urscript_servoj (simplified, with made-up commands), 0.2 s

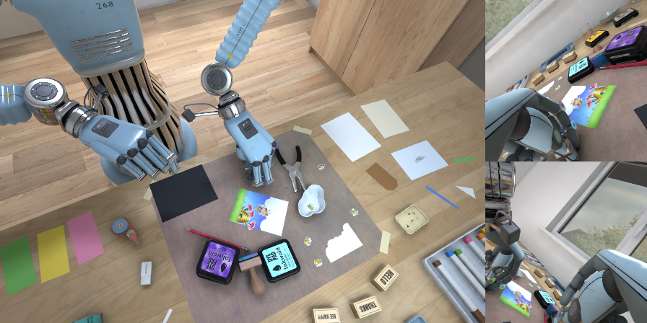R joints 79 64 -81 129 -4 -45 92, 560 29 127, 34 26 -90, 71 56 43, 0, tips 17 71 127, 17 107 127, 7 69 82, -9 63 72, -21 61 63. L joints 106 68 -121 118 29 -57 119, 597 219 16, -3 -3 -100, -97 -25 4, 0, tips 16 -78 127, 25 -94 127, 7 -96 127, -9 -63 72, -20 -61 63. Torso joints 261. Camera 880 26 641, -44 26 -86, 44 90 4
right: servoj([1.3868, 1.1088, -1.4165, 2.2469, -0.0670, -0.7775, 1.6022])
right: rq_move(255)
right: set_thumb([0.017, 0.071, 0.127])
right: set_index([0.017, 0.107, 0.127])
right: set_middle([0.007, 0.069, 0.082])
right: set_ring([-0.009, 0.063, 0.072])
right: set_little([-0.021, 0.061, 0.063])
left: servoj([1.8531, 1.1924, -2.1083, 2.0525, 0.5092, -0.9986, 2.0822])
left: rq_move(255)
left: set_thumb([0.016, -0.078, 0.127])
left: set_index([0.025, -0.094, 0.127])
left: set_middle([0.007, -0.096, 0.127])
left: set_ring([-0.009, -0.063, 0.072])
left: set_little([-0.020, -0.061, 0.063])
set_torso([0.261])

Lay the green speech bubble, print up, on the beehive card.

right: servoj([1.3885, 1.1087, -1.4166, 2.2463, -0.0652, -0.7774, 1.6016])
right: set_thumb([0.016, 0.072, 0.126])
right: set_index([0.017, 0.106, 0.127])
right: set_ring([-0.009, 0.063, 0.071])
right: set_little([-0.020, 0.061, 0.063])
left: servoj([1.8448, 1.1880, -2.1099, 2.0509, 0.5014, -1.0008, 2.0879])
left: set_thumb([0.016, -0.081, 0.126])
left: set_index([0.025, -0.093, 0.127])
left: set_middle([0.007, -0.095, 0.127])
left: set_ring([-0.009, -0.063, 0.071])
